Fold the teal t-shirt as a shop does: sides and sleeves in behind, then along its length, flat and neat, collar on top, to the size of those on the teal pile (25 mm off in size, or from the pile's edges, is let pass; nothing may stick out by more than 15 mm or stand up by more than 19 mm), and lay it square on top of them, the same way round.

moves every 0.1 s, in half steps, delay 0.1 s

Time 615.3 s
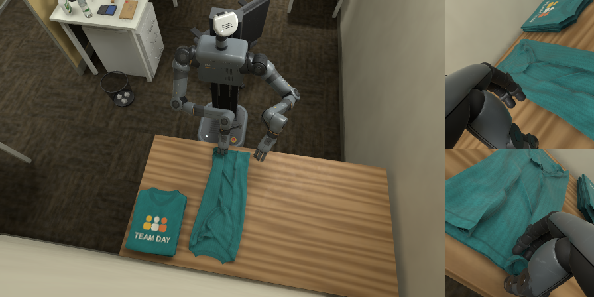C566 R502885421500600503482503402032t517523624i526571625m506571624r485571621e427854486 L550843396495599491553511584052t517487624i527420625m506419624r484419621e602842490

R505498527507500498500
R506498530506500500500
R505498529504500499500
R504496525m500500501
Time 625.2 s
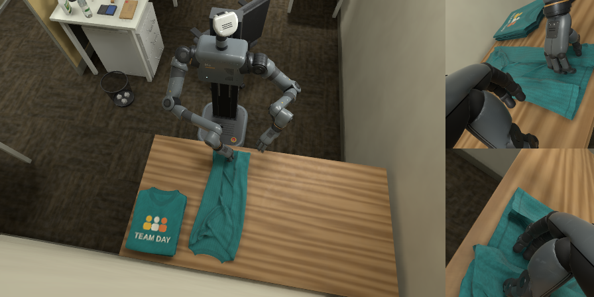C566 R500886411487599505594514470040t517519624i526575625m506575625r485575621e419839475 L556850413495600495570507571052t517487624i527420625m506419624r484419621e606844505

R500508500
R500500500
hold
hold
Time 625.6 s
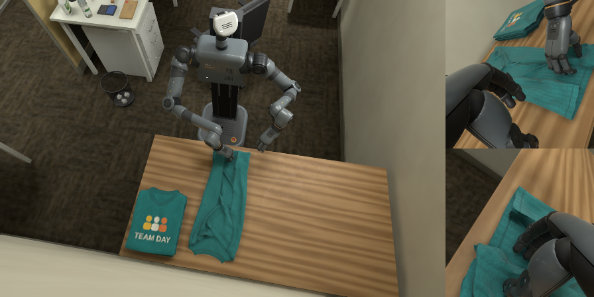C566 R500887411487599504594514470039t517519624i526574625m506575625r485575621e419839475 L556849413495600495570507571052t517487624i527420625m506419624r484419621e606844505

hold
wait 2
Rt500502500i500499500m500498500r500498500
R497500501t500506500i500495500m500495500r500495500
R497500503499500502500m500495500r500495500
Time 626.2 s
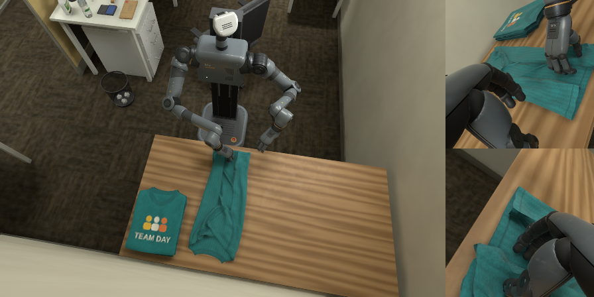C566 R500887411487599505594514470038t517520624i526574625m506574625r485574621e419839475 L556850413495600495570507571052t517487624i527420625m506419624r484419621e606844505

Rt500505500i500495500m500495500r500495500
R496500501501500503500t500504500i500495500m500495500r500494500
Rt500504500i500495500m500495500r500494500
R496502501t500504500i500495500m500495500r501494500
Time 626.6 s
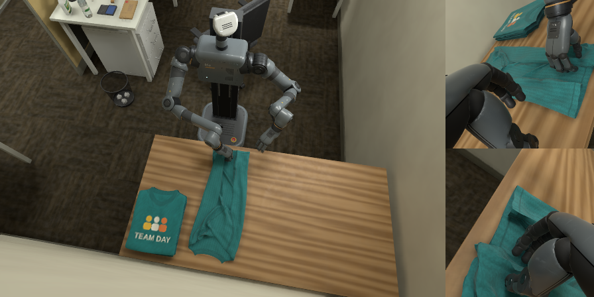C566 R500887411485599505594515470025t517526624i525568625m506567625r486567621e418839475 L556850413495600495570507571052t517487624i527420625m506419624r484419621e606844505

R497502501499500502500t500504500i499495500m500495500r501494500
R497500503t500505500i499494500m500495500r501494500
R497500503501500503500t500505500i499494500m500495500r501494500
R496500501t500505500i499494500m500495500r501494500
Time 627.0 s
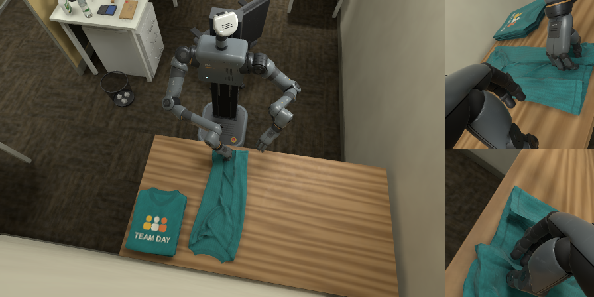C566 R499887412484599505594516470014t517531624i525562625m506561625r486559621e418839475 L556850413495600495570507571052t517487624i527420625m506419624r484419621e606844505

R496500501t500505500i499493500m500495500r501494500
R496500501499500502500t500506500i499493500m500494500r501494499
R497500501501500503500t500506500i499492500m500494500r501494499
R497500501t500506499i499492498m500494499r500495500
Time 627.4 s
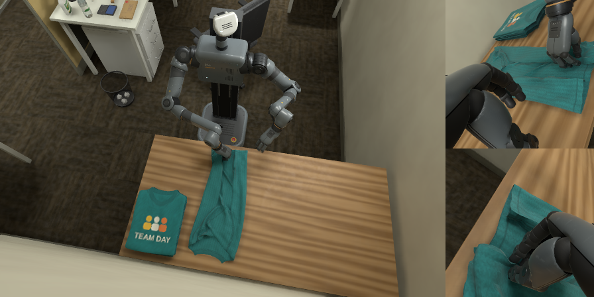C566 R498887412483598505594518470002t517537624i524555626m506555625r487552621e418839475 L556850413495600495570507571052t517487624i527420625m506419624r484419621e606844505

Rt500507499m500493499
Rt501509497i499494498m500497498
Rt503523492i499487495m500493496
R500500500499500502500t505535484i498481491m500489494
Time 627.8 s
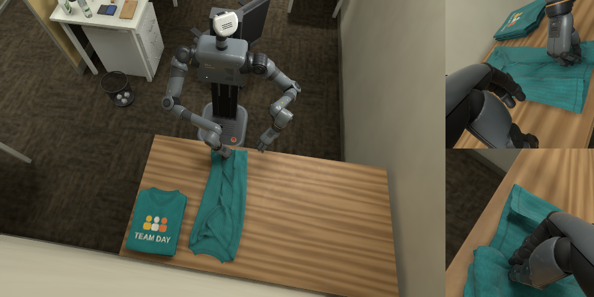C566 R498887412483598506594518470000t516536625i524551625m506552625r487548621e418839475 L556850413495600495570507571052t517487624i527420625m506419624r484419621e606844505

Rt506538481i498478489m500488494
hold
hold
R497496501
R497492501499500497500t507536482
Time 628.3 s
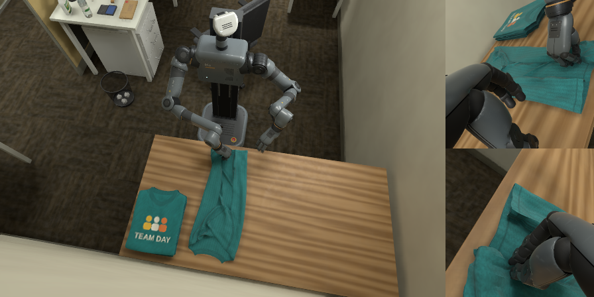C566 R498887412482598506593519470000t515539624i524550625m506552625r487548621e418839475 L556850413495600495570507571052t517487624i527420625m506419624r484419621e606844505

R496486499499500496500
R496478499499500496500
R494472498500500494500
R492470497498502493500
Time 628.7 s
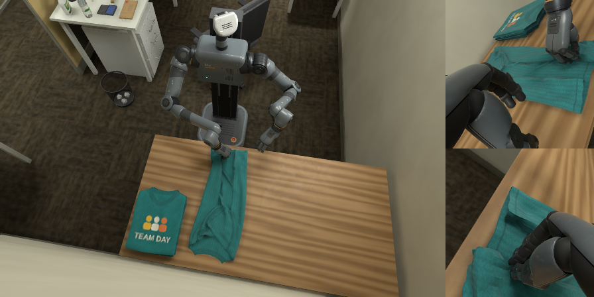C566 R497884412484599505594517470000t515539624i524550625m506552625r487548621e417838475 L556850413495600495570507571052t517487624i527420625m506419624r484419621e606844505

R490470499498500495500
R488472498499500496500
R486472497499500496500
R484474497498500495500
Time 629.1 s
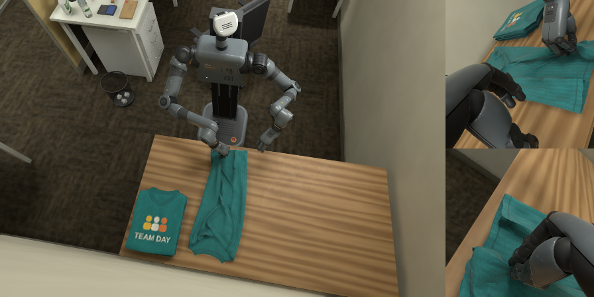C566 R495878411488599504594512469000t515539624i524550625m506552625r487548621e414837475 L556849413495600495570507571052t517487624i527420625m506419624r484419621e606844505

R482472496498500495500
R482474498499500496500
R482476496
R484480497501500498500
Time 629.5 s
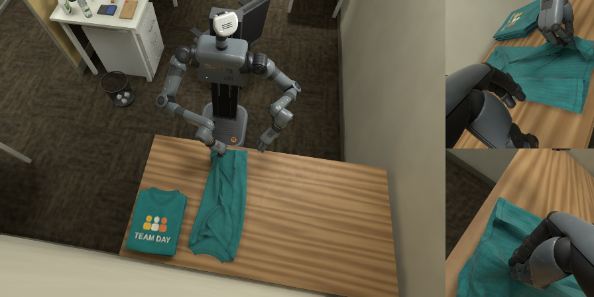C566 R492872410492600503595508469000t515539624i524550625m506552625r487548621e410836476 L556849413495600495570507571052t517487624i527420625m506419624r484419621e606844505

R486486497499500497500
R492492499
hold
hold
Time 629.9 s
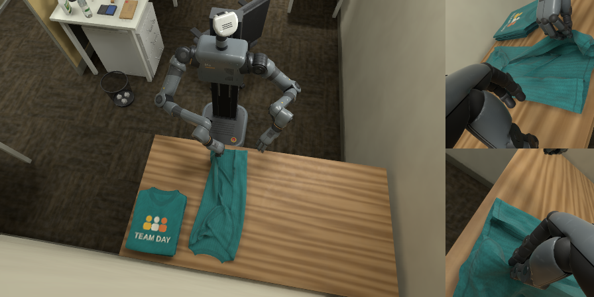C566 R489869410494600502595507469000t515539624i524550625m506552625r487548621e408835477 L556850413495600495570507571052t517487624i527420625m506419624r484419621e606844505

R500500500
hold
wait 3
R501496498
R499490496
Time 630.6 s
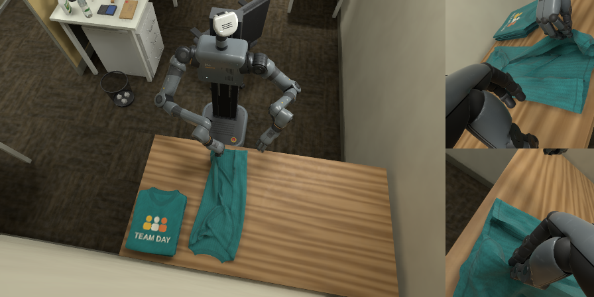C566 R489869410493600502595507469000t515539624i524550625m506552625r487548621e408835477 L556850413495600495570507571052t517487624i527420625m506419624r484419621e606844505

R500482494
R501474492
R503470491
R503468491
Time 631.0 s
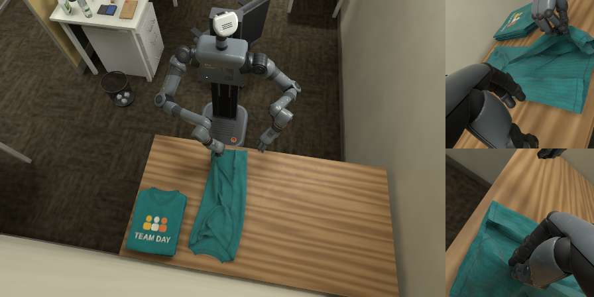C566 R489865408493600502595507469000t515539624i524550625m506552625r487548621e409834475 L556850413495600495570507571052t517487624i527420625m506419624r484419621e606844505

R501470490
R501470490
R501470490
R501472490
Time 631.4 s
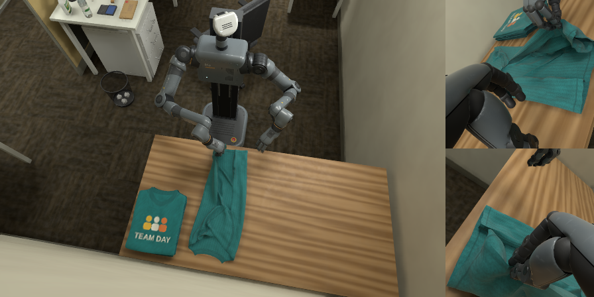C566 R489858406493600502595507469000t515539624i524550625m506552625r487548621e410830473 L556850413495600495570507571052t517487624i527420625m506419624r484419621e606844505

R501478492
R499486496
hold
R500498500
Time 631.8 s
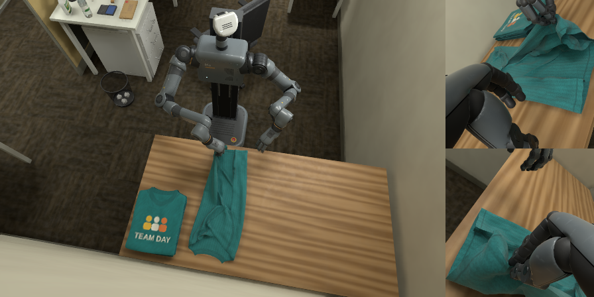C566 R490854404493600502595507469000t515539624i524550625m506552625r487548621e411828471 L556850413495600495570507571052t517487624i527420625m506419624r484419621e606844505

hold
hold
hold
hold
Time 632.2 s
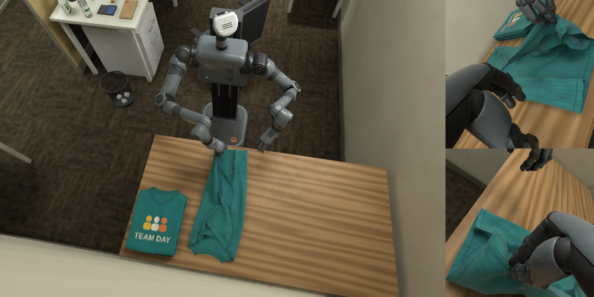C566 R490854404493600502595507469000t515539624i524550625m506552625r487548621e411828471 L556850413495600495570507571052t517487624i527420625m506419624r484419621e606844505

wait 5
R497500501 L494502498t500495500i500503500m500502500r500503500
R496502501 L489504496t500490500i499508500m500508500r501508500
R491504501 L477508492501500498500t500488500i499512500m500512500r501512500
R487506502 L467514491503500497500t500496500i500505500m500510500
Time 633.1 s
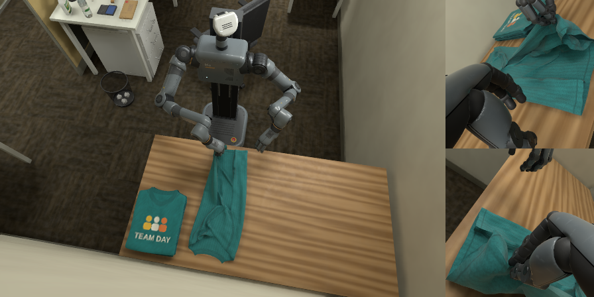C566 R489854404493600502595507469000t515539624i524550625m506552625r487548621e411828471 L554850412495600495570507571040t517481624i526425625m506424624r485424621e605844504

R482508502 L458522487503500497500t500497500i500505500m500505500
R480512502 L451526483t500498500i500502500m500499500
R478512501 L451532483503500499500t501488497i499507498m500501499
R476512502 L455534484503500497500t500499500i500501500m500500501
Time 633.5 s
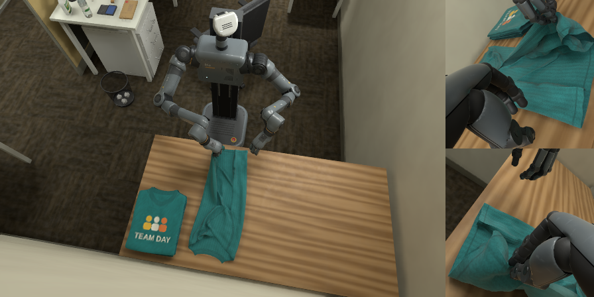C566 R485857405493600502595507469000t515539624i524550625m506552625r487548621e408829473 L545855409497600498570504571028t517476624i525431625m506430624r485431621e604844498

R476512502500498500500 L456536487501500496500t500494499i500504500m500503500
R478512503 L458538487501502498500t500504501i500498501m500501500
R478510503 L464540489
R478512503 L470544489501500498500t500504501
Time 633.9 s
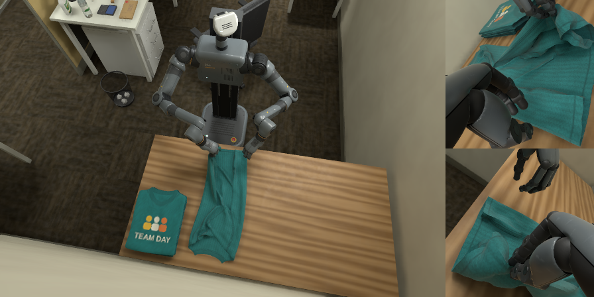C566 R480859405493600502595507470000t515539624i524550625m506552625r487548621e405830475 L536864405499600500571501570022t517472623i525434625m506432624r485431621e600846493

R478512503 L474544491
R478512503 L475544491
R478510501 L481546493
R478510501 L485546495
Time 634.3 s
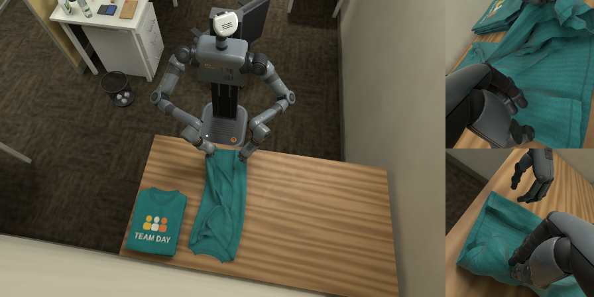C566 R475862406493600502595507470000t515539624i524550625m506552625r487548621e403831478 L530874403500600500571500571026t517475624i525432625m506432624r485431621e596848491

R480510502 L489544496
R485508501 L491536497
R489504500 L496524499
L498516499
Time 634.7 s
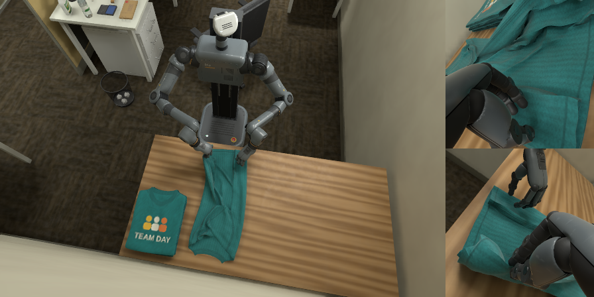C566 R471864406493600502595507470000t515539624i524550625m506552625r487548621e401832480 L528882402500600500571500571026t517475624i525432625m506432624r485431621e594851491

R497502501
hold
R500500500
hold
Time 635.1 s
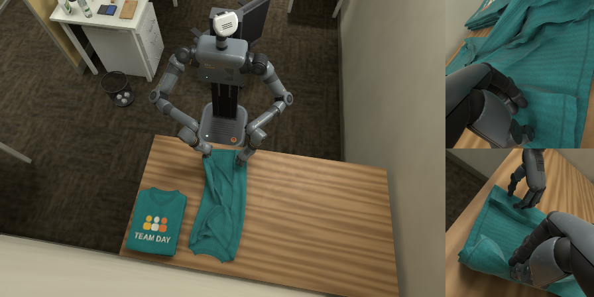C566 R471864406493600502595507470000t515539624i524550625m506552625r487548621e400832480 L528884402500600500571500571026t517475624i525432625m506432624r485431621e593852492

hold
hold
hold
L499504502
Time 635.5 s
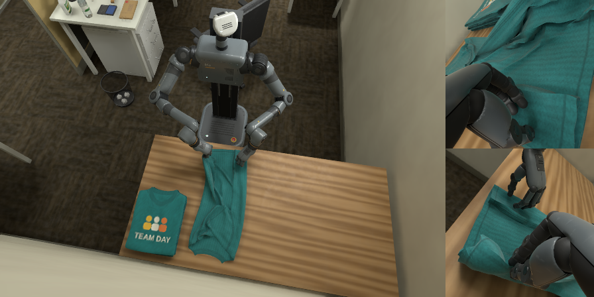C566 R471864406493600502595507470000t515539624i524550625m506552625r487548621e400832480 L528884402500600500571500571026t517475624i525432625m506432624r485431621e594852492

L499508502
L500510500
L502510501
L502510501
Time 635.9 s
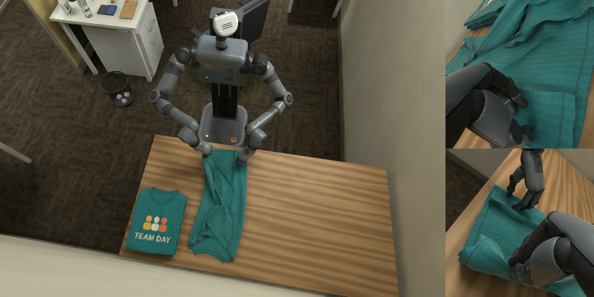C566 R471864406493600502595507470000t515539624i524550625m506552625r487548621e400832480 L528885402500600500571500571026t517475624i525432625m506432624r485431621e593852492

L499510502
L499510502
L500512500
L500514500502500501500
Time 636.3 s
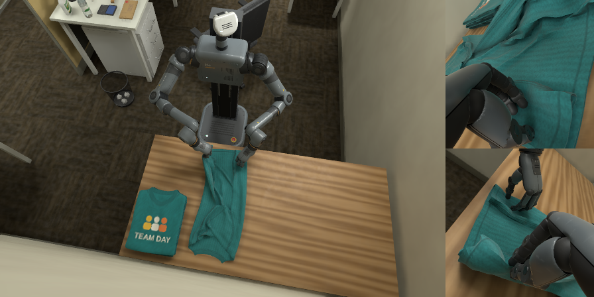C566 R471864406493600502595507470000t515539624i524550625m506552625r487548621e400832480 L528887402500600500571500571026t517475624i525432625m506432624r485431621e593852493

L500500500500500500500
Li500499500m500500501
hold
hold
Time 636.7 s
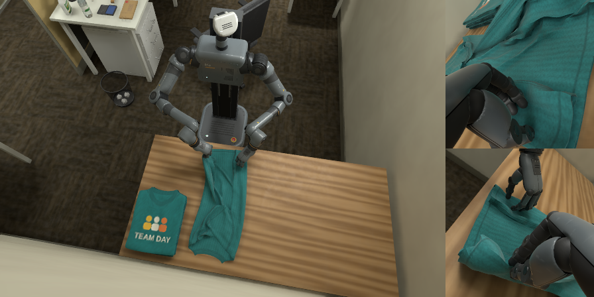C566 R471864406493600502595507470000t515539624i524550625m506552625r487548621e400832480 L528887402500600500571500571026t517475624i525432625m506432624r485431621e593852493

hold
Lt500500499m500499500
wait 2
L500500500502500501500
L500502500t500501500
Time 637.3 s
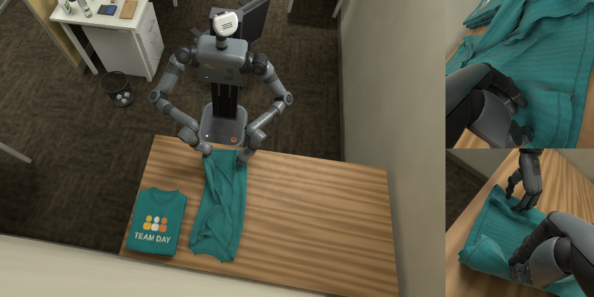C566 R471864406493600502595507470000t515539624i524550625m506552625r487548621e400832480 L528887402500600499571500571026t517474623i525432624m506432625r485431621e593852493

L500504500t500498500i500502500m500501500r501506500
L503504499t500493499i500504499m500502499
L504504499t501491498i500505499m500503499
L507504498t501494499r500502500
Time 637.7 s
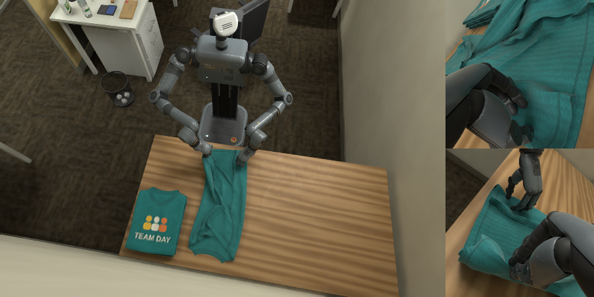C566 R471864406493600502595507470000t515539624i524550625m506552625r487548621e400832480 L528887402500600500571500571023t517473623i525434624m506433624r486436621e593852493

L508504496t500499500i500501500r500502500
L508504496t500502501
L510504497t500503501m500500501r500502500
L510506495t500503501i500499501
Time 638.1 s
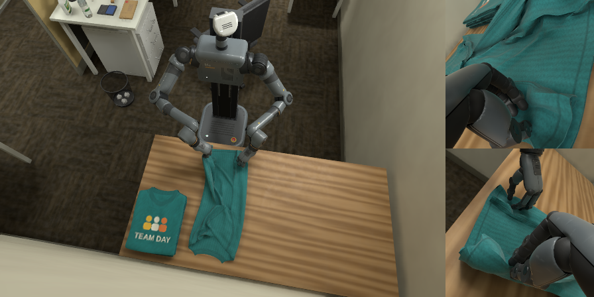C566 R471864406493600502595507470000t515539624i524550625m506552625r487548621e400832480 L529887402500600500571500571016t517468622i525436624m506435623r486438621e593852493

L510506495t499503501
L510506495
L510506495r500501500
L512506496
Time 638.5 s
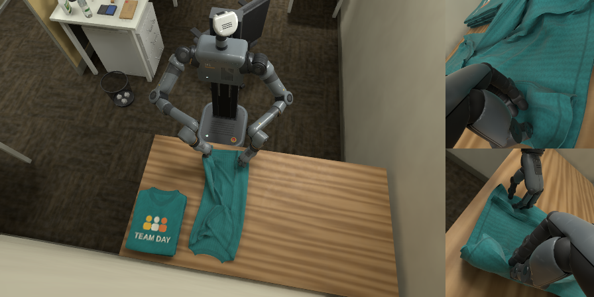C566 R471864406493600502595507470000t515539624i524550625m506552625r487548621e400832480 L531887401499600500571501571018t517470623i525436624m506436624r486440621e594852493

L512506496
L510506497
L508506496503498499500
L507506498
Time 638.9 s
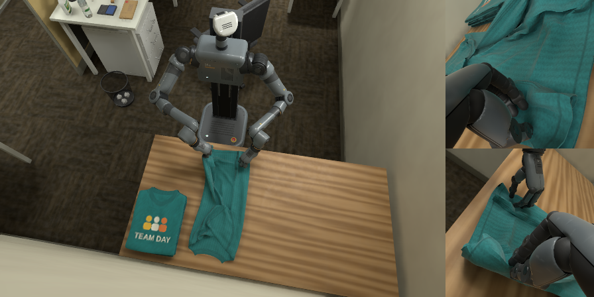C566 R471864406493600502595507470000t515539624i524550625m506552625r487548621e400832480 L532887400499600500571501571018t517470623i525436624m506435624r486440621e594851493

hold
L504506499
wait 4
R498502499
R494506498
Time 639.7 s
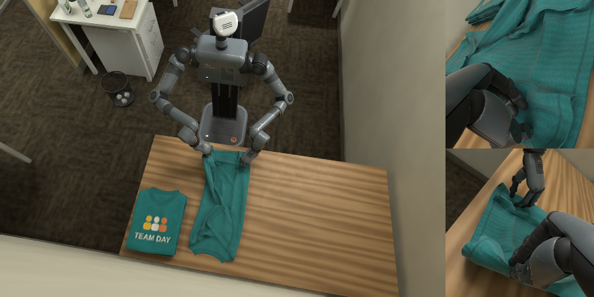C566 R471864406493600502595507470000t515539624i524550625m506552625r487548621e400832480 L533887400499600501570500571019t517470623i525436624m506435624r486440621e594851492

R490510499501500503500
R486514497502500505500
R482518496502500505500
R480520497501500504500
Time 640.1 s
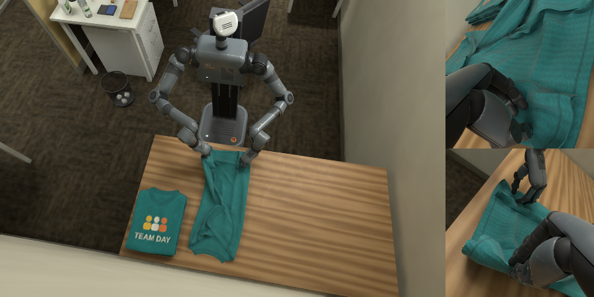C566 R469866406491600503595509470000t515539624i524550625m506552625r487548621e400832480 L533887400499600501570500571019t517471623i525436624m506435624r486440621e594851492

R480520497501500504500
R478520496502500505500
R478520496502500507500
R480518497
